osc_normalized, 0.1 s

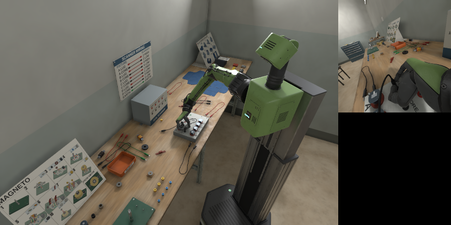R 254 -410 49, 4 75 -66, 100 -7 -2, 6, tips 18 31 107, 18 59 108, 6 45 63, -10 43 55. Base. Camera 795 569 1059, -32 -73 -61, -91 41 -1

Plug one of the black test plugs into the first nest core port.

[0.000, 0.003, 0.001, 0.000, 0.000, 0.000, 0.79, -0.006, 0.004, -0.002, 0.000, 0.000, 0.000, 0.000, -0.004, 0.017, 0.000, -0.004, 0.017, 0.000, 0.000, 0.000]
